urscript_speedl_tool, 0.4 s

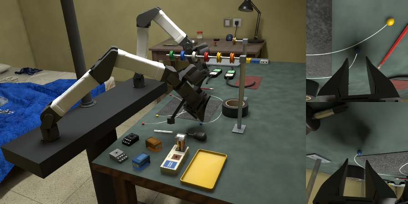R 150 535 1002, 56 77 31, -53 4 85, 36. L 199 536 1359, 37 93 -3, 15 -3 99, 36. Camera 576, -3 40 91, 100 8 0

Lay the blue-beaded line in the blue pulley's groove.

speedl(in_tool([0.015, 0.009, 0.057, 0.00, 0.03, 0.01]), a=5) # right
rq_move(133) # right
speedl(in_tool([0.015, 0.004, 0.045, -0.01, 0.00, 0.00]), a=5) # left
rq_move(133) # left
